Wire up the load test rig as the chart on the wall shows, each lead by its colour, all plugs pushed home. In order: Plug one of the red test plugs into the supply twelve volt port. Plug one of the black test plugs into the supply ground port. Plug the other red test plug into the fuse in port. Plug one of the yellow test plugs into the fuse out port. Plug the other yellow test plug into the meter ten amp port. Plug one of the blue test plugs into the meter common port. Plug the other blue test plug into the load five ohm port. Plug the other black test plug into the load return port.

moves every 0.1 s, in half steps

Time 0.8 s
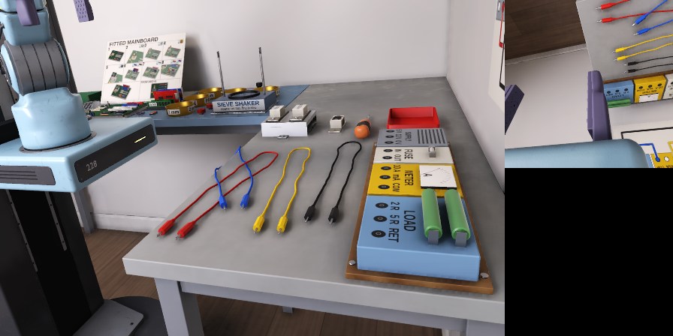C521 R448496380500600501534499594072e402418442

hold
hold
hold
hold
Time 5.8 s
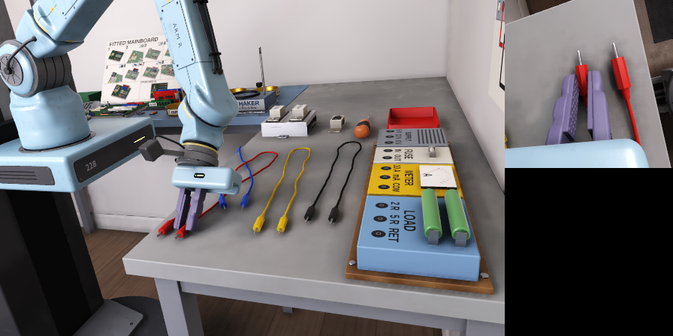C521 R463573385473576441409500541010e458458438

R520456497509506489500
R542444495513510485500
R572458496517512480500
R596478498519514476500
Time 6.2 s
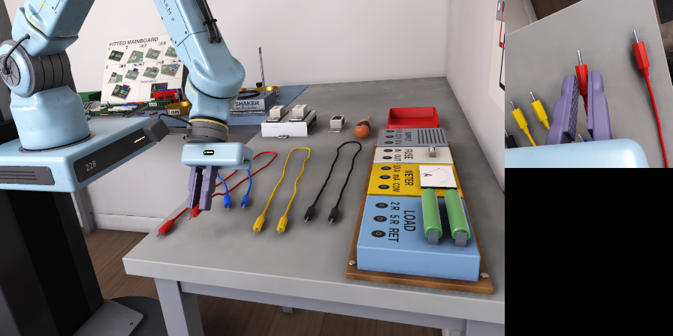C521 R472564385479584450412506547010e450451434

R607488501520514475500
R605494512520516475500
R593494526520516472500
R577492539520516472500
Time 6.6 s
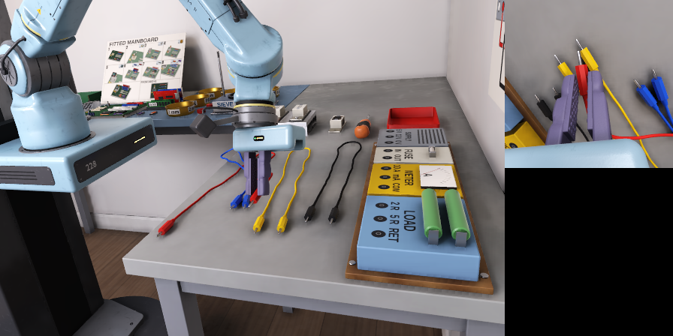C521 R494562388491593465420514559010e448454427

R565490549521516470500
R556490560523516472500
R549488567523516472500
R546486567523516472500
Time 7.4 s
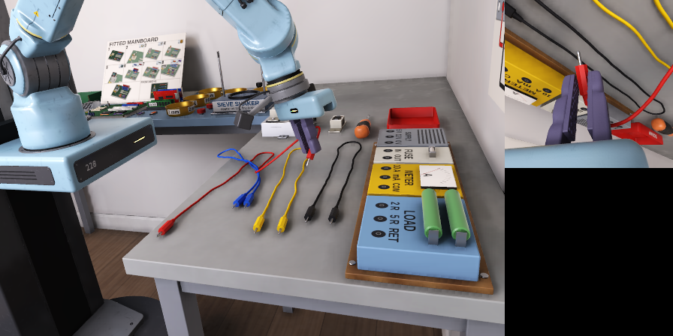C521 R518557414527596495446519582010e445452425

R559484563521516470500
R563486561523516472500
R565486560523516472500
R567484557520516472500
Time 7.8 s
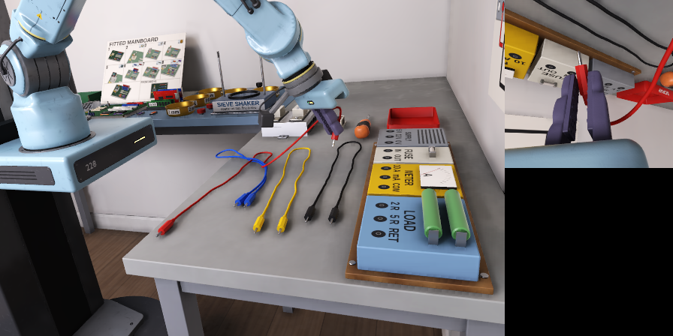C521 R532553428547588506460515591010e447454425

R569482559520516472500
R570486557523516472500
R569492553523516472500
R568504543520516472500
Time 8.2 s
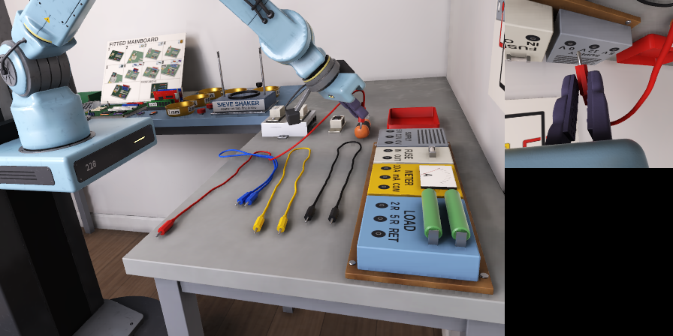C521 R547550440565575512474507596010e453458429

R565522529519514473500
R547524513513510482500
R520514503
R503502503501502499500
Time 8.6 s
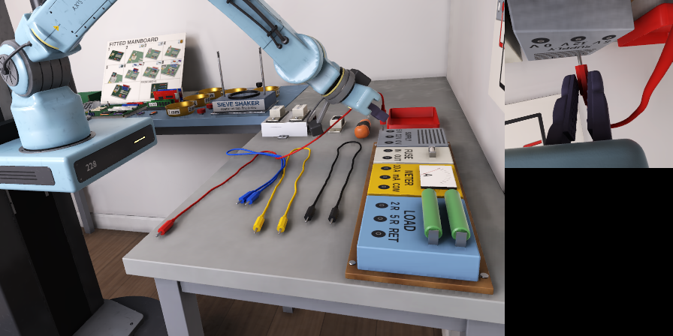C521 R557554444575564513482500598010e458467429

R500500500
hold
hold
hold
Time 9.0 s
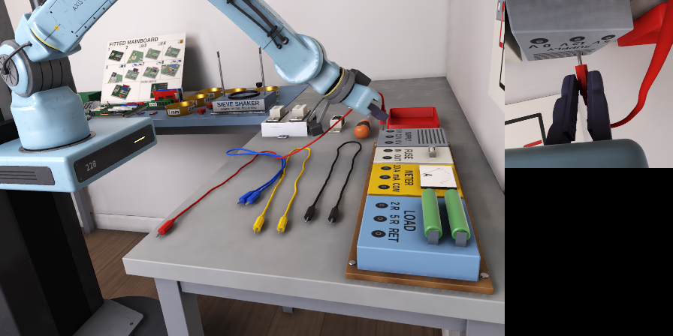C521 R557554444575564513483500599010e458467429

hold
hold
hold
hold
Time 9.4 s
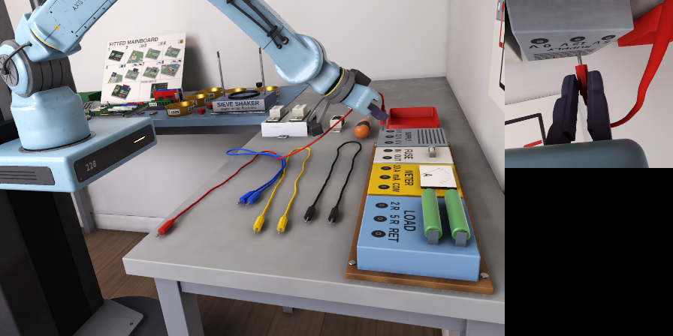C521 R557554444575564513483500598010e458467429

hold
hold
hold
hold
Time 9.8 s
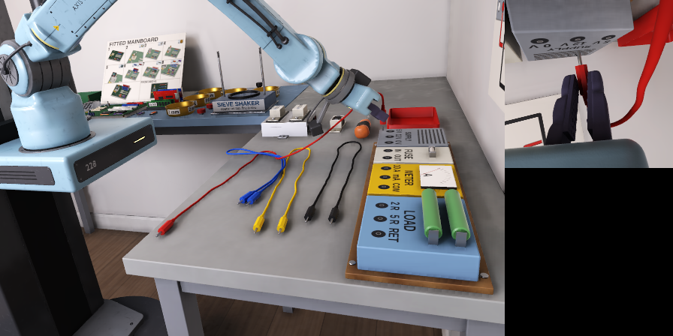C521 R557554444575564513483500598010e458467429

R513508502
R525514503
R521516502
R506512500
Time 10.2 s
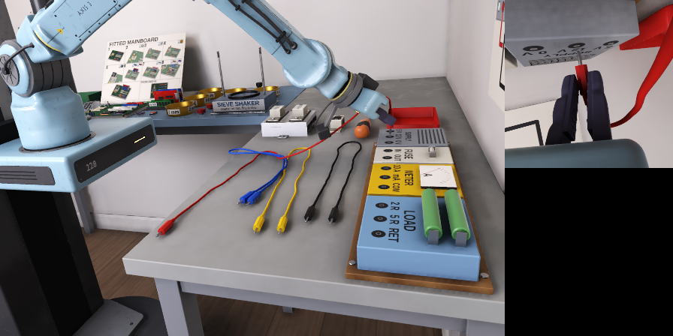C521 R560557445575564513483500598010e461470430

R499512499
R500514500
hold
hold
hold
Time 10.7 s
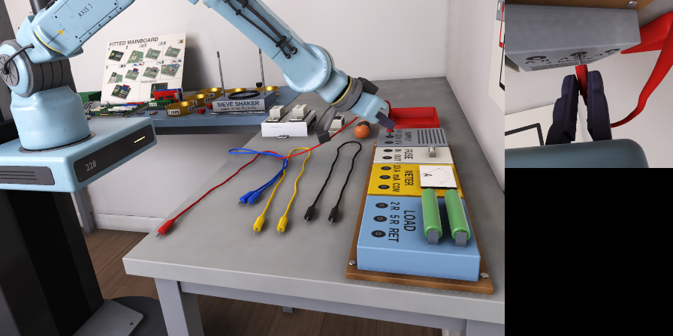C521 R560558445575564513483500598010e461472430

R500514500
R500524500
R500530500
R500532500
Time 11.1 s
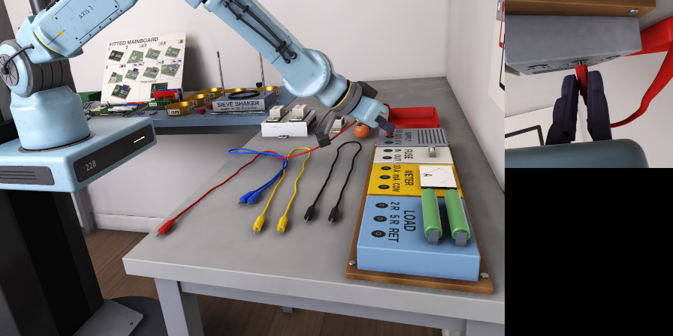C521 R560560445576563513483500598010e462473430

R500532500
R500522500
R500514500
R500504500
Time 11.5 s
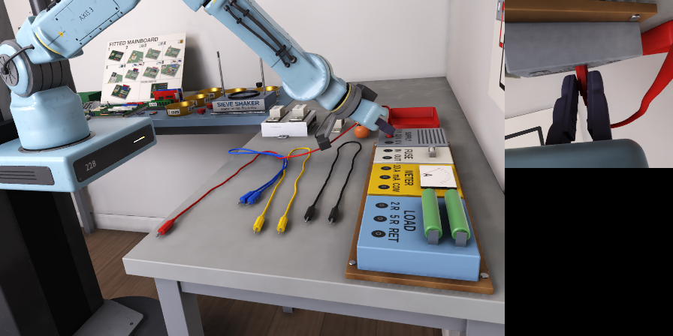C521 R560561445577563513483500598010e462474429

hold
R500502500
hold
hold
R500502500500500500510
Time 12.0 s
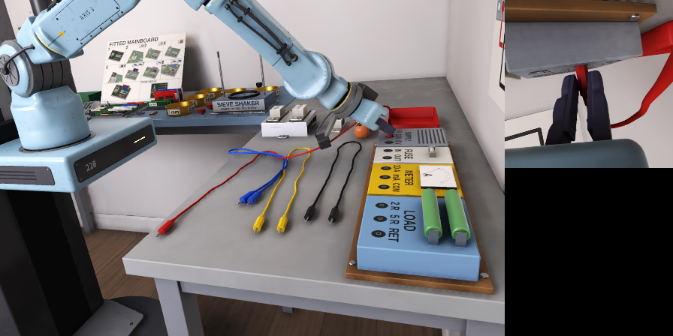C521 R560561445576564513483500598010e462474429

R500502500500500500508
hold
hold
R486490497496496504500
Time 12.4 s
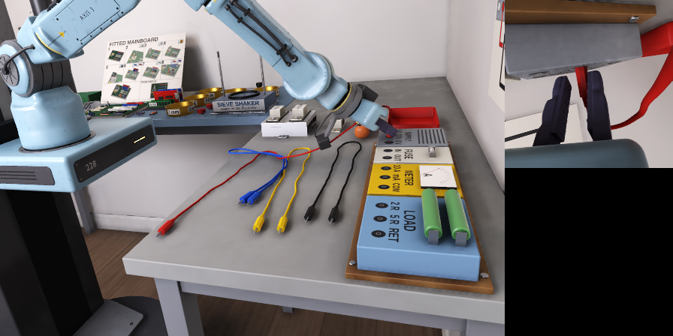C521 R560561445576564513483500598019e462474429

R459468493493494510500
R445462484487490515500
R449478474480486522500
R458494469479484527500
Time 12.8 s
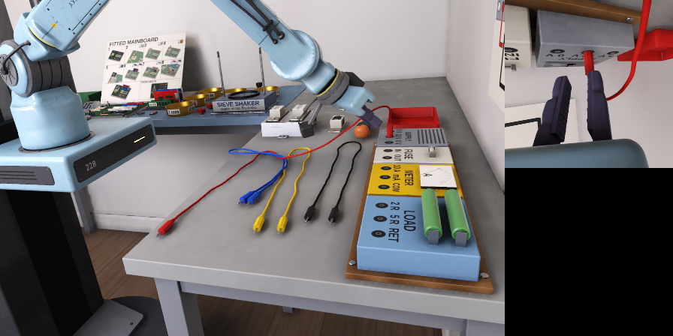C521 R551556441567573512475507597019e457463430

R462498464479482527500
R462500462479482527500
R464500460477482528500
R464500463477482528500
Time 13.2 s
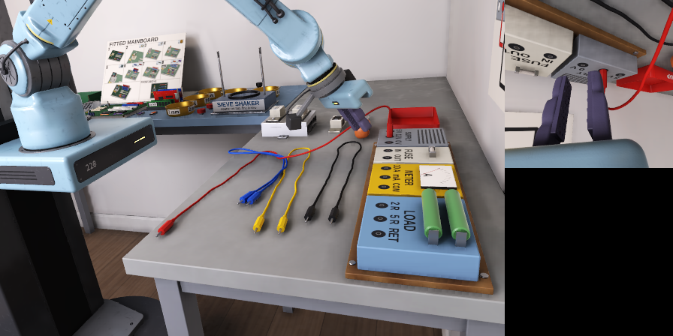C521 R542555433550587507460516590019e454460429

R465500462477484525500
R466500463477484525500e499494501
R468500462479482527500e500498503
R468502456479484527500e506500509
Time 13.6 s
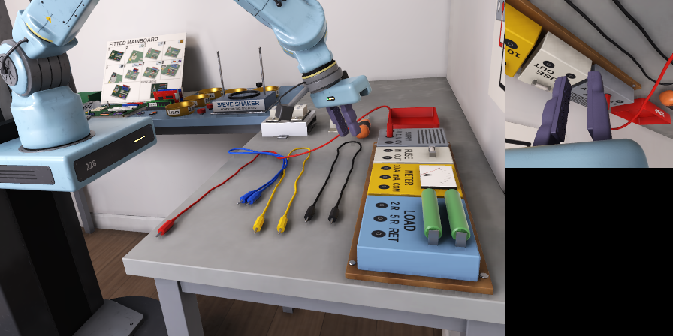C521 R535555425531595497445521581019e453458430

R471502459477484525500
R473500459477482525500
R475502457477482528500
R476504456477484528500
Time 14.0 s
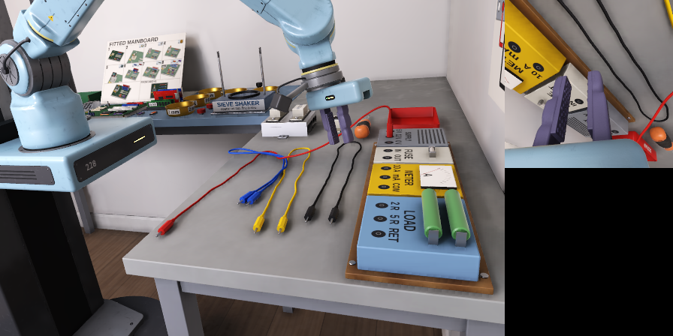C521 R529556415513598483431521569019e455459432

R476504456477484525500
R478504455477482525500
R481502455479482527500
R483502455479484527500
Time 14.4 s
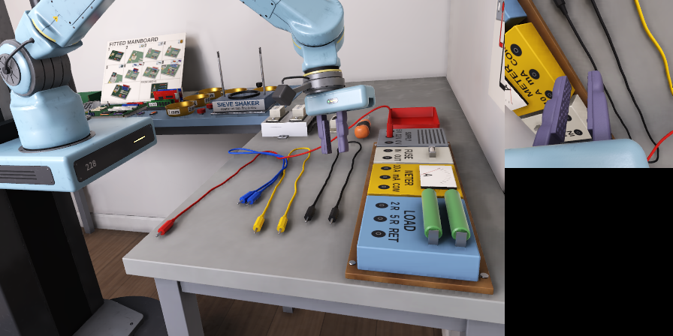C521 R524557405498595468419517556019e459462436

R483502452477484525500
R482504453476482527500
R482504453476482527500
R485512456477484525500
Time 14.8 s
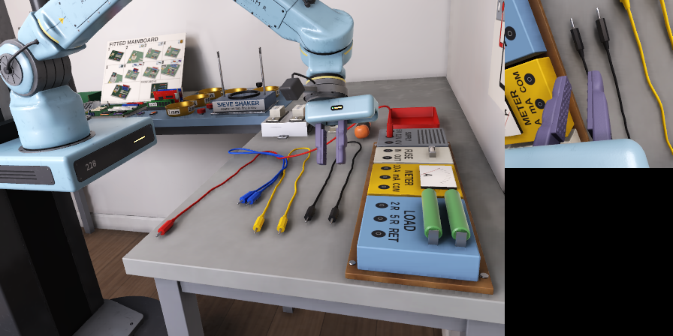C521 R520557395485586451410508542019e463467439

R488528462477484525500
R490530473481486521500
R496516490
R497502497
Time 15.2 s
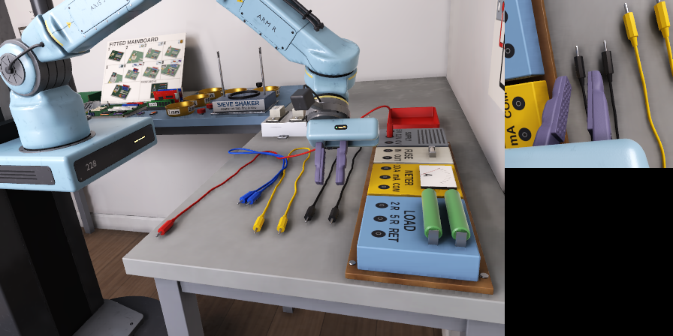C521 R518562389479577439406500533019e467474442

R500498500500500500500
R500500500
hold
R501512496
R504530487500502500500
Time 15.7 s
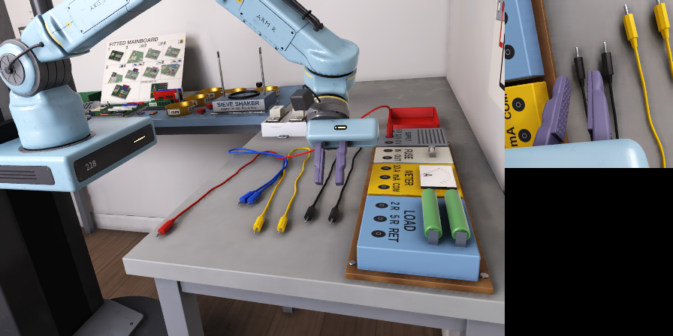C521 R518563389479577439406500533019e468474441

R506542483500504500500
R506540483500504500500
R503534489
R500526492
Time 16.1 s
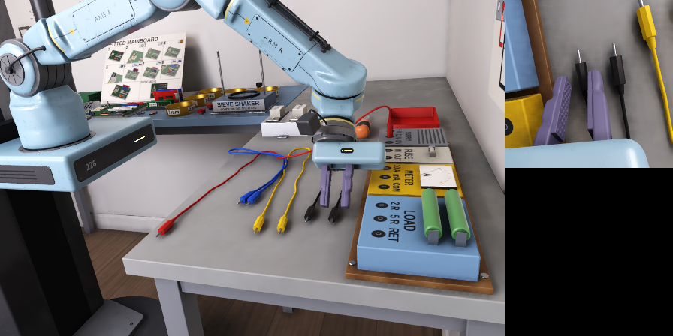C521 R519571385477577440407500535019e470483439

R500516494
R500508497
hold
hold
R500502500500500500481
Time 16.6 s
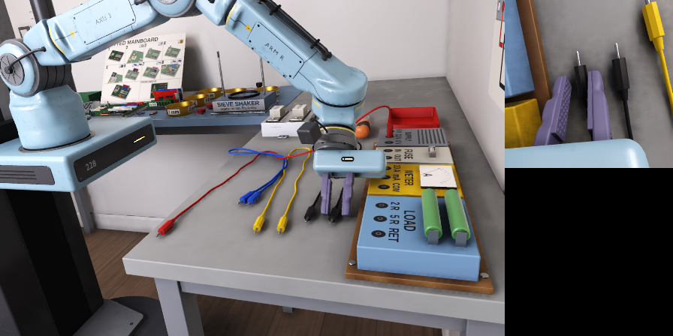C521 R519573385477577440406500535019e470485439

hold
hold
hold
hold
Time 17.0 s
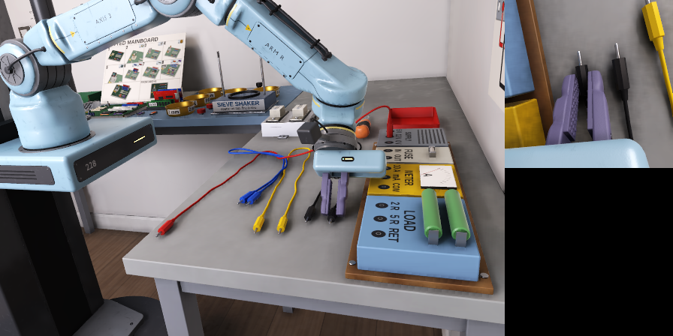C521 R519573385477576440406500535010e470485439

hold
R500486503506504494500
R503458506513510485500
R506442511519514476500
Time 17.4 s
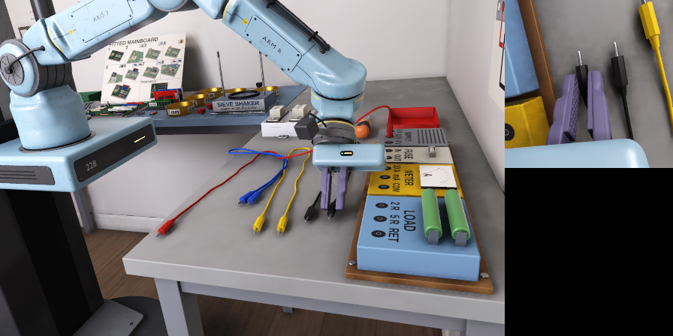C521 R519569385479580444408503539010e468480437

R511450520520516475500
R514468528523516475500e472462471
R518480536523516475500
R519486537523516475500
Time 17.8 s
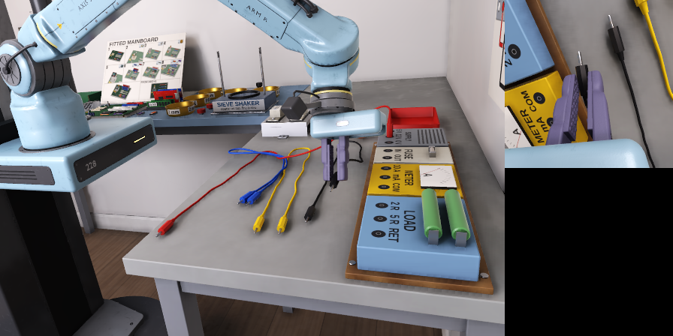C521 R522561391490591460415513551010e462471432

R524490541521516473500
R522490540521516473500
R522492543523518475500
R524492541523516475500
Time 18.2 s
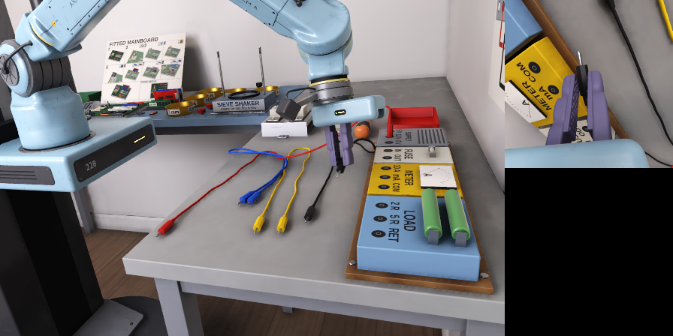C521 R527559400504597475425519564010e458466429

R524492541521516473500
R524490541521516473500
R522490543523516475500
R524490541523516475500
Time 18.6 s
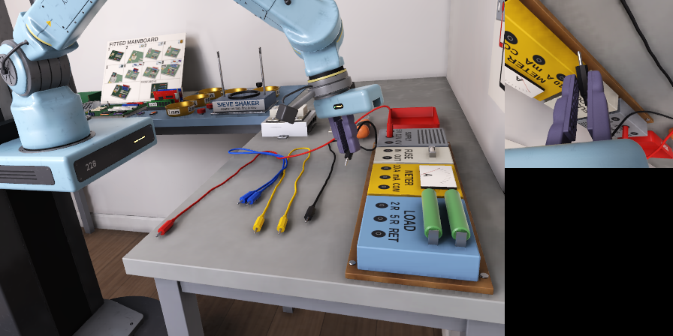C521 R532557410521597490438521576010e454463426

R524490541520516475500
R525490543521516473500
R524488541521516473500
R522488540521516473500
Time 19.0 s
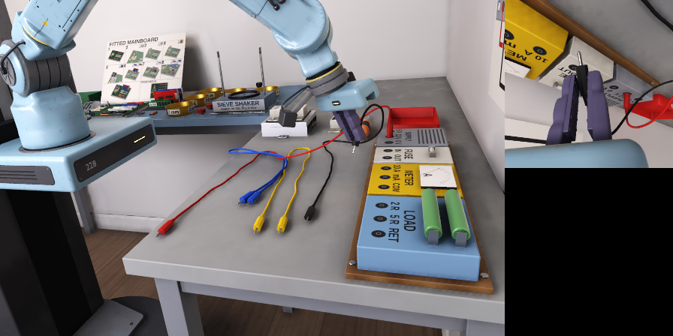C521 R538555418539592501453519586010e451461423

R524486541521516473500
R525488540523516475500
R524488538523516475500
R525492540521516473500
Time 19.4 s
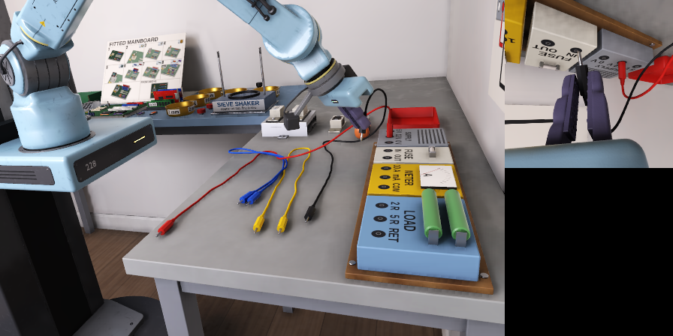C521 R543552427557582510467512594010e449460421

R531496540521516473500
R539508531521516476500
R546522522520514478500
R539524514513510482500
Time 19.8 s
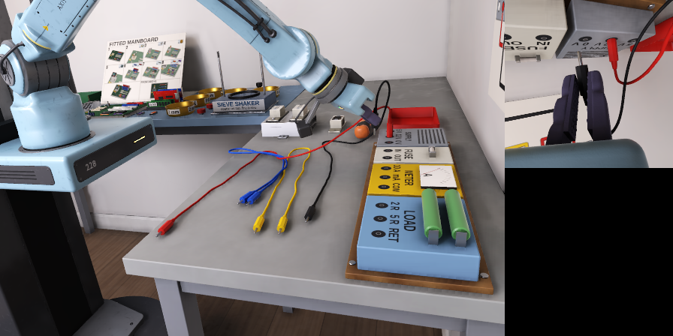C521 R551553434572568514480502598010e452466420

R520512506506506492500
hold
hold
hold
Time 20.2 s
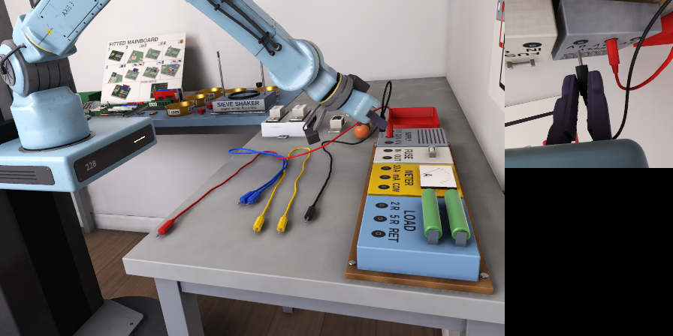C521 R554555435575564514482500598010e454469420

hold
R514504503
R525510506
R520512506
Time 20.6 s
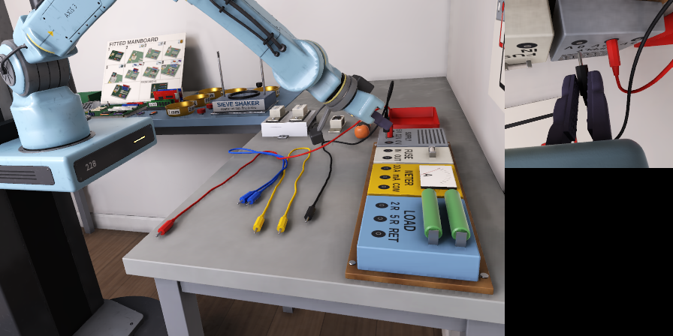C521 R556556436575565514482500598010e456471421

R506512503
R500512500
R500512500
R500506500
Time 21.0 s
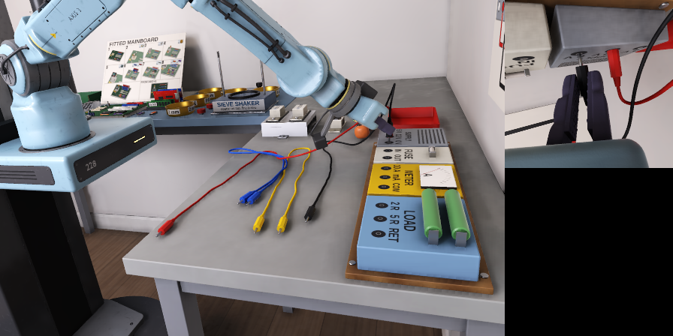C521 R557558436575565514482500598010e457473421

hold
hold
R500514500
R500524500
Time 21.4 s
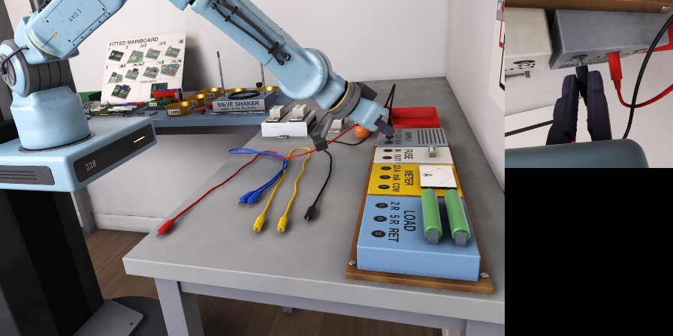C521 R557560436575564514482500598010e457474421

R500532500500500500500
R500532500
R501532499
hold
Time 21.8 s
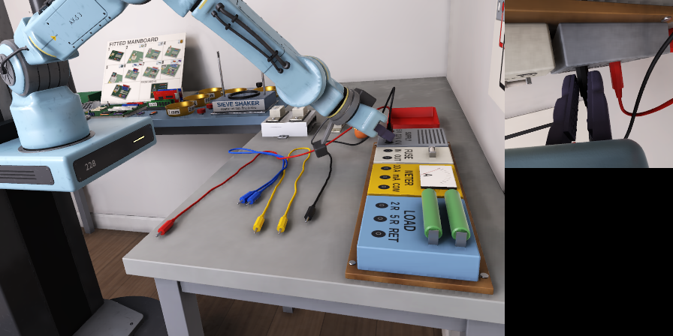C521 R557561436577563513482501598010e458476421

R500514500
R500504500
R500502500
hold
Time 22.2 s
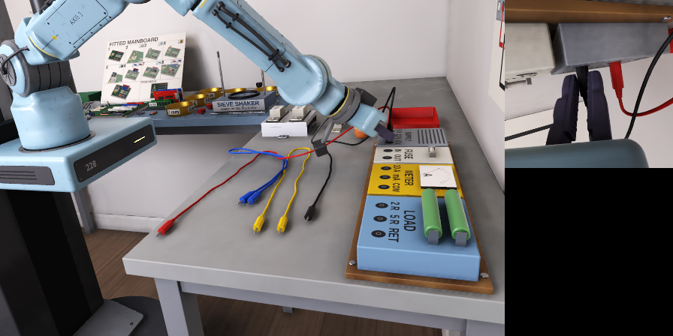C521 R557561436576564514482500598010e458475421

hold
R500502500501500501510
R500502500501500501509
hold
hold
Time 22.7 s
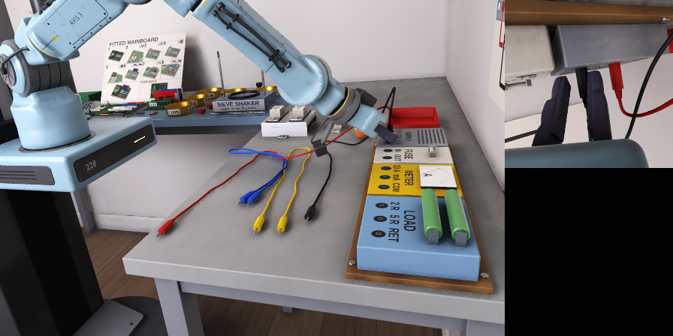C521 R557562436576564514482499598019e457476421

R486488497496498504500
R456468493491494508500
R429460488486490514500
R418478480480486522500
